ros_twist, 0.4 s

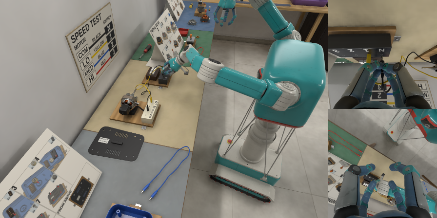R 416 -37 385, 0 0 -100, 0 100 0, 46, tips 0 -30 124, 30 0 123, 0 30 123, -30 0 123. L 681 133 91, 68 15 -72, -65 59 -48, 3, tips 0 4 121, 6 0 122, 0 -13 121, -12 0 121. Base. Camera 215 1066 823, 32 -63 -71, -90 -44 -1

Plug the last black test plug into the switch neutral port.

right_twist: {linear: {x: 0.000, y: 0.000, z: 0.000}, angular: {x: 0.00, y: 0.00, z: 0.00}}
right_gripper: {position: 0.047}
right_thumb: {thumb_x: 0.000, thumb_y: 0.000, thumb_z: 0.000}
right_index: {index_x: 0.000, index_y: 0.000, index_z: 0.000}
right_middle: {middle_x: 0.000, middle_y: 0.000, middle_z: 0.000}
right_ring: {ring_x: 0.000, ring_y: 0.000, ring_z: 0.000}
left_twist: {linear: {x: 0.010, y: 0.001, z: -0.012}, angular: {x: 0.00, y: 0.00, z: 0.00}}
left_gripper: {position: 0.000}
left_thumb: {thumb_x: 0.000, thumb_y: 0.000, thumb_z: 0.000}
left_index: {index_x: 0.000, index_y: 0.000, index_z: 0.000}
left_middle: {middle_x: 0.000, middle_y: 0.000, middle_z: 0.000}
left_ring: {ring_x: 0.000, ring_y: 0.000, ring_z: 0.000}
cmd_vel: {linear: {x: 0.000, y: 0.000}, angular: {z: 0.000}}
